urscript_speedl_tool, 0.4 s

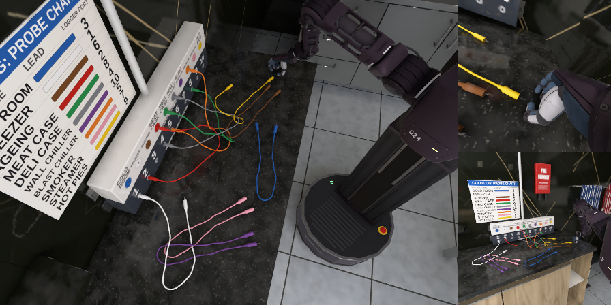R 175 902 916, -22 95 -22, -71 0 71, 13, tips 15 22 90, 14 57 91, 5 36 62, -8 33 55, -18 32 50. Base. Camera 903, -3 87 50, 100 3 0

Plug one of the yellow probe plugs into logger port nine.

speedl(in_tool([-0.007, 0.017, -0.128, 0.00, 0.00, 0.00]), a=5)
rq_move(213)
set_thumb([0.000, 0.000, 0.000])
set_index([0.000, 0.000, 0.000])
set_middle([0.000, 0.000, 0.000])
set_ring([0.000, 0.000, 0.000])
set_little([0.000, 0.000, 0.000])
set_base([0.000, 0.000, 0.000])
